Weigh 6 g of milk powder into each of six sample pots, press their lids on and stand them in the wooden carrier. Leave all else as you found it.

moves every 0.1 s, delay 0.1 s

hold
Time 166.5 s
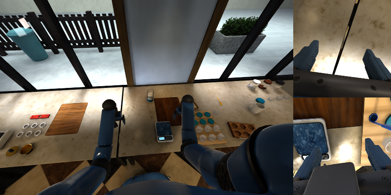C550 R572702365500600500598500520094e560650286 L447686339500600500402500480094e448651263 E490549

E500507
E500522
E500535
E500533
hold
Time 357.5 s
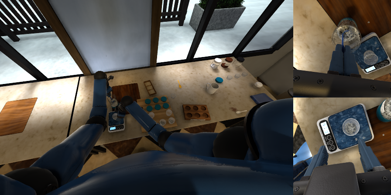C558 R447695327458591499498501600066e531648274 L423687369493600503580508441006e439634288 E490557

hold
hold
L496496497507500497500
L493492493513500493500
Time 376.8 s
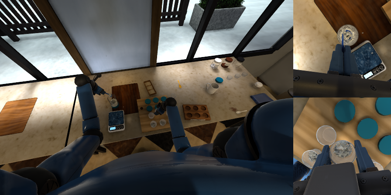C558 R526709345471594518554501584051e554654255 L418670364511594533583510444006e435642274 E490557

R511528501
R503527501
R500519500
R499510500
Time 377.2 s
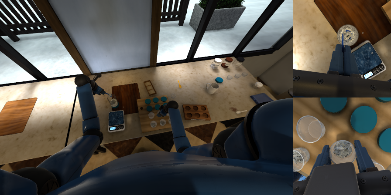C558 R531721345472594518555500583051e554654256 L418670364511594533583510444006e435642273 E490557

R500504500
hold
hold
hold
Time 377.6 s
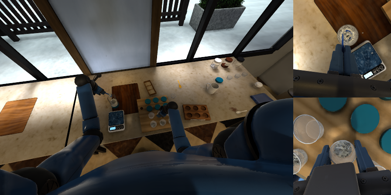C558 R530723345472594518555500583051e554654256 L418670364511594533583510444006e435642274 E490557

hold
R500500499500500500515
hold
hold
hold
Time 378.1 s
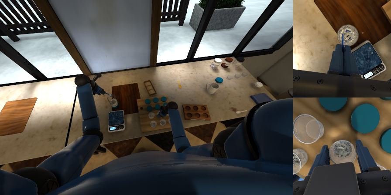C558 R530723345472594518555500583063e554654256 L418670364511594533583510444006e435642273 E490557

hold
hold
R500496500
R500490500
R501480500
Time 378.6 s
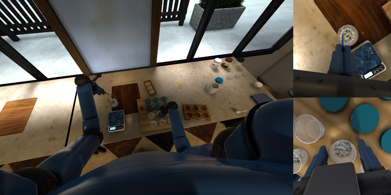C558 R530722345472594518555500583066e554654256 L418670364511594533583510444006e435642273 E490557

R505469500
R516470500
R533482499
R543492499
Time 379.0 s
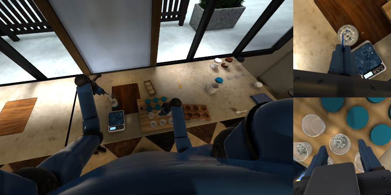C558 R536710345472594519555500583066e554654255 L418670364511594533583510444006e435642274 E490557

R544496500
R537497501
R525498500500500500500
R513498499
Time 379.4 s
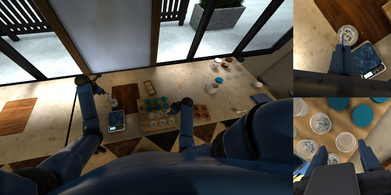C558 R553708346471594519555500583066e555654256 L418670364511594533583510444006e435642273 E490557

hold
R501500500
hold
hold
R498507502
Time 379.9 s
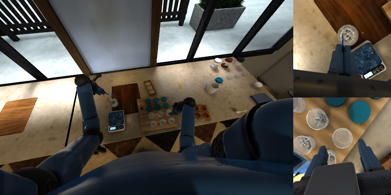C558 R555708345471594519555500583066e556654256 L418670364511594533583510444006e435642274 E490557

R495515504
R492523505
R491527506
R492524505
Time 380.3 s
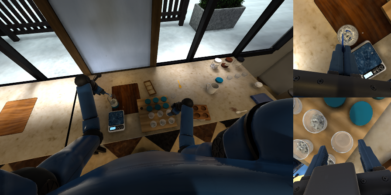C558 R554713347471594518555500583066e555654258 L418670364511594533583510444006e435642274 E490557

R494518503
R497509502
hold
hold
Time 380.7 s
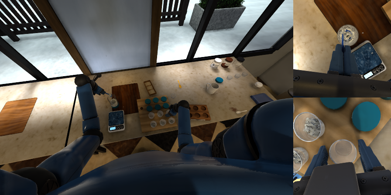C558 R551723349471594518555501583066e556654260 L418670364511594533583510444006e435642273 E490557

R500500499500500500496
hold
hold
hold
R500499500500500500496
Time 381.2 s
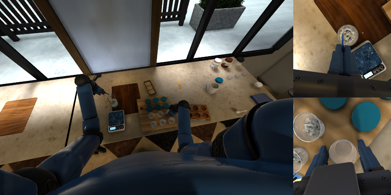C558 R551723349471594518555500583062e556654260 L418670364511594533583510444006e435642273 E490557

hold
R500500500500500500496
hold
R500500500500500500496
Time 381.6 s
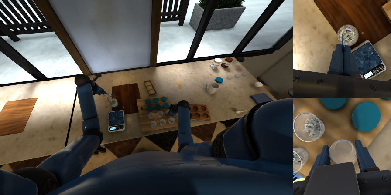C558 R550723349471594518555500583054e556654260 L418670364511594533583510444006e435642273 E490557

hold
R500499500500500500496
hold
hold
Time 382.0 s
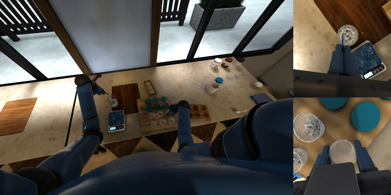C558 R550723349471594518555501583052e556654260 L418670364511594533583510444006e435642273 E490557

hold
R500492500 L503505502496500503500
R499482500 L505512505492500506500
R495471499 L508517508489500509500
R488465499500499500500 L509521508487500511500
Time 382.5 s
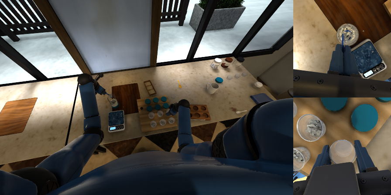C558 R550719349472594519555500583051e556654259 L419673365507596527582510444006e436641276 E490557

R472476497500497500500 L509522509486500511500
R455492495500495501500 L509523509487500511500
R447499494500494501500 L508529507491500509500
R447500495500494500500 L507535505497500506500
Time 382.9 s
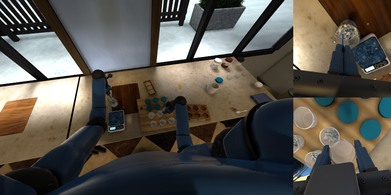C558 R538709347471594518552500585051e554654257 L423683369491599506580511442006e440634287 E490557

R447501495500494500500 L505532502500500503500
R447501494500494501500 L503526501
R447500495500494501500 L500520500500500499500
R447500495500494501500 L497516499499500499500
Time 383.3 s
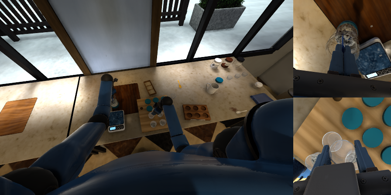C558 R515709344470594515544500590051e553654258 L426697371485599502580514441006e443632290 E490557

R447501495500494501500 L496507497496500502500
R447501495500494501500 L496497495493500505500
R447500495500494501500 L498488496493500506500
R447500495500495500500 L498481497495500505500
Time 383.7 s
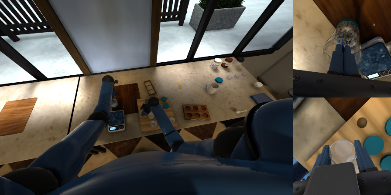C558 R492709342468594512536500593051e548653264 L424700370482598497579512441006e443629293 E490557

R447500495500495500500 L498478498499500500500
R447500495500494501500 L498477499504500495500
R447500494500494501500 L498481499508500492500
R448500494500494500500 L497485498512500489500
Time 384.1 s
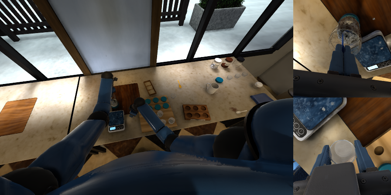C558 R468710339467594509528500596051e538651271 L423691369482598496579512440006e442630292 E490557

R448500495500494500500 L496489496514500488500
R448500495500495501500 L494492493514500489500
R452503495500495501500 L494494491514500489500
R459508496500495500500 L494495491514500489500
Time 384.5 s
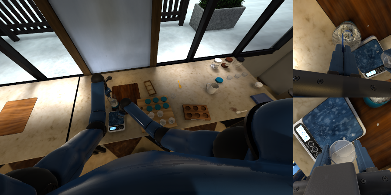C558 R445710336467594506520500598051e524645279 L422686367498599516581511443006e439639280 E490557

R474515497 L493495491514500489500
R490520499 L493496492514500489500
R499517500 L495497493513500490500
R501509500 L497497495510500493500
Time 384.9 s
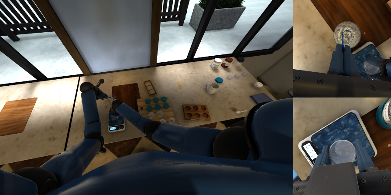C558 R433715335467594505515500599051e513637285 L419684364512593534583510445006e436646267 E490557

R501504500 L498498497505500496500
hold
L500500500500500500500
hold
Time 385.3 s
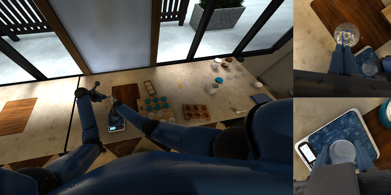C558 R433719335466594505515500599051e512637285 L418683362520587545583509446006e436648263 E490557

hold
hold
R501500500500500500515
hold
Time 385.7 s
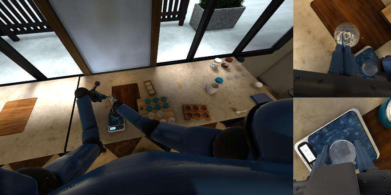C558 R433719335466594505515500599051e512637285 L418683362520587545583509446006e436648263 E490557

hold
hold
hold
hold
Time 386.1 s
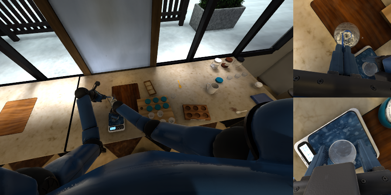C558 R433719335466594505515500599065e512637285 L418683362520587545583509446006e436648263 E490557

R500498499
R502492499
R506484499500499500500
R512471497500498501500
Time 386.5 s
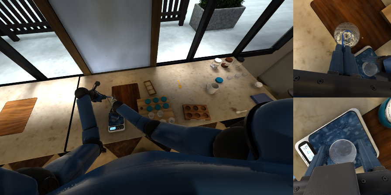C558 R434718335466594505515500599066e513638285 L418683362520587545583509446006e436648263 E490557

R518461493500497502500
R523460487500492504500
R525464483501488506500
R520473486501490505500
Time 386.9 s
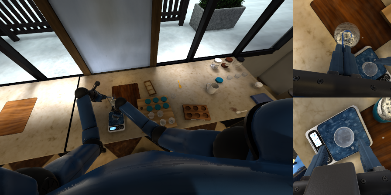C558 R440705333464593504511500599066e524645278 L418683362520587545583509446006e436648262 E490557

R513483491500493503500
R506492496
hold
hold
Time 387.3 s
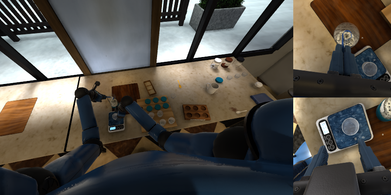C558 R447695328458591499498500600066e531649274 L418683362520587545583509446006e435648263 E490557

hold
L501493501498500502500
L503484502496500504500
L504473504493500506500
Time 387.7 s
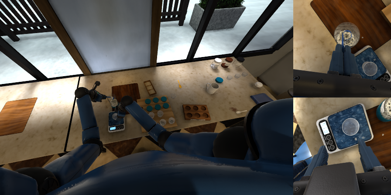C558 R448695328458591499498500600066e531648274 L418682362519588544583509446006e436647263 E490557

L505468503490500507500
L508476490491500506500
L510489475493500504500
L511499465495500503500
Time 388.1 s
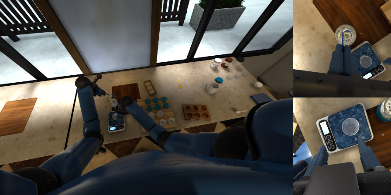C558 R447695327458591499498500600066e531648274 L420671361511594533583510444006e436644270 E490557

L511504463497500503500
L509514464499500501500
L508523468500500499500
L508529471502500498500
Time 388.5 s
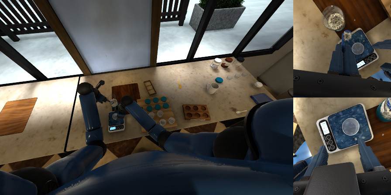C558 R447694328458591499498500600066e531648274 L425673346507595529582511444006e441650259 E490557

L507531472503500498500
L506530473502500498500
L506527476503500497500
L502519483508500494500
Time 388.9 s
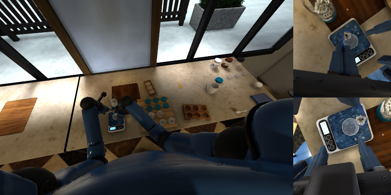C558 R447695327458591499498500600066e531648274 L428684335510594531582510444006e445654242 E490557

L497512489512500491500
L495508492514500489500
L495508493514500489500
L495509494514500490500
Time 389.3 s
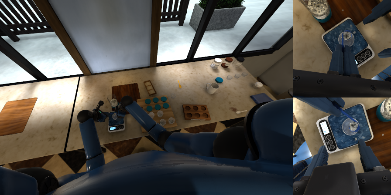C558 R447695328458591499498500600066e531648274 L428692328519588544583509446006e449654229 E490557

L495510494514500490500
L496510494514500489500
L497510495514500489500
L497511495514500489500
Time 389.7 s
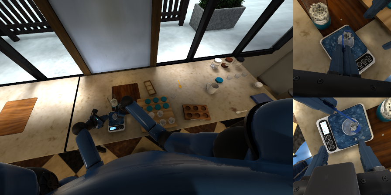C558 R447695328458591499498500600066e531648274 L426697325534569563585507447006e454654224 E490557

L496511495514500489500
L496511496514500490500
L497511497514500490500
L498511497514500489500
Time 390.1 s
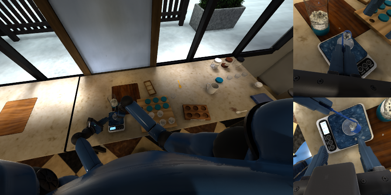C558 R447695328458591499498500600066e531648274 L425702323543548576586504449006e455654225 E490557

L499510497514500489500
L499508498514500489500
L499507498514500489500
L498506498514500490500
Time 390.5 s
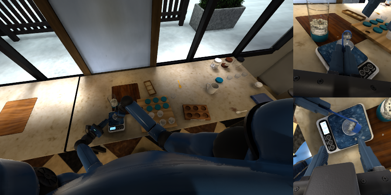C558 R447695328458591499498500600066e531648274 L424706322549525584586502449006e450654229 E490557

L499505499513500490500
L500504499511500491500
L501503500509500493500
L504502504505500496500
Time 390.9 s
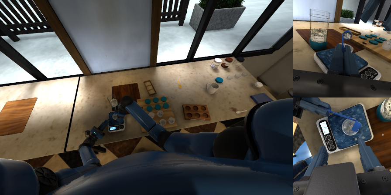C558 R447695328458591499498500600066e531648274 L423709321550497587587499450006e440654237 E490557

L505501506
L500500498500501500500
L493499491
L497500496
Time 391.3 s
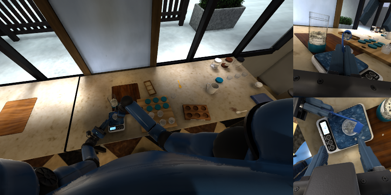C558 R447695328458591499498500600066e531648274 L424709322550491586586498450006e435653241 E490557

L505500505
L504500504
L499500498
hold
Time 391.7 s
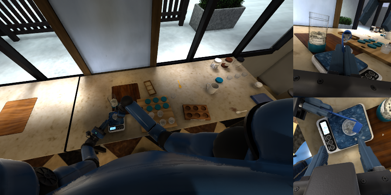C558 R448695328458591499498500600066e531648274 L424709322550491586586498449006e435653241 E490557

L499499499
hold
hold
hold
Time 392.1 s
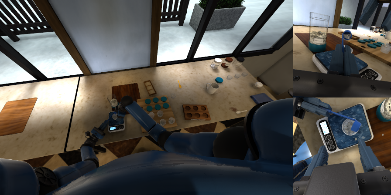C558 R447695328458591499498500600066e531648274 L423709321550491586586498449006e435653241 E490557

hold
L500498499496500503500
L500495499492500506500
L500492499488500509500
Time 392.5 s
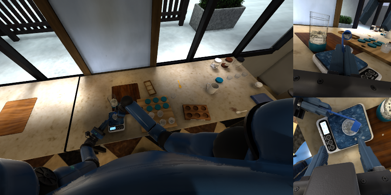C558 R448695327458591499498500600066e531648274 L423709321551494586586498449006e437653239 E490557

L500490500486500511500
L501489501486499511500
L501489502486499511500
L501488503486500511500
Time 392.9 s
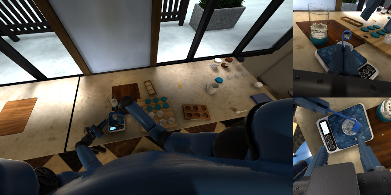C558 R447695328458591499498500600066e530648274 L423705321549519585586501450006e450654230 E490557

L501486504486500511500
L499479510486500511500
L497471517487500511500
L497465522486501511500
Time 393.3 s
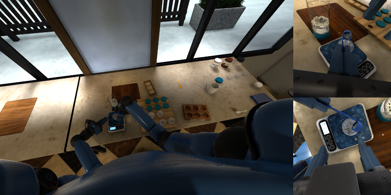C558 R447695328458591499498500600066e531648274 L423698324544546578586504449006e455654225 E490557

L497463524486500511500
L496462525486500511500
L497464525485500510500
L497468528485500511500
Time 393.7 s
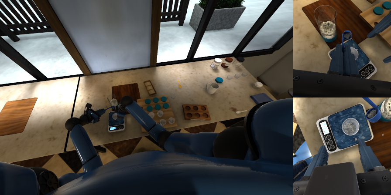C558 R447695328458591499498500600066e531648274 L422682334534568565585507448006e448654232 E490557

L497474532486500511500
L496483539486500511500
L495490546485500511500
L496496545486500510500
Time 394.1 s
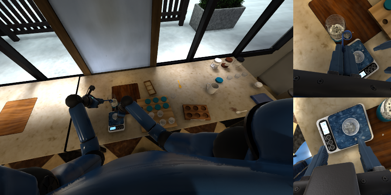C558 R447695328458591499498500600066e531648274 L420671348522585548584509446006e438651253 E490557

L498501538487500510500
L502509525487500511500
L506516514486500512500
L508521509486500512500
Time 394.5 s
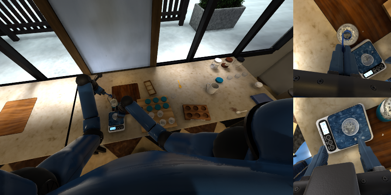C558 R448695327458591499498500600066e531648273 L419672364507596527582510444006e436641275 E490557

L507523508486500511500
L506526508488500511500
L505529507491500511500
L504533503494500510500
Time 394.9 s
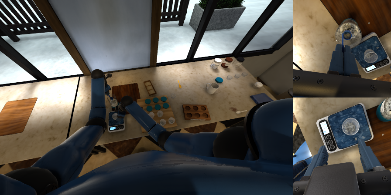C558 R447695328458591499498500600066e531648274 L422682369490599506580511442006e440634287 E490557

L504534501496500508500
L501527500
L499519500500500499500
L501513499501500494500
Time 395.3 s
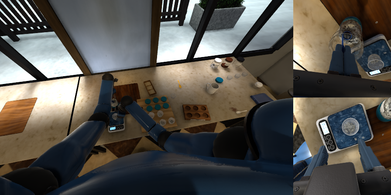C558 R447695328458591499498500600066e531648274 L423696370479598499579516441006e443631291 E490557

L503507500502500492500
L506497501502500493500
L507487501501500494500
L502479500501500493500
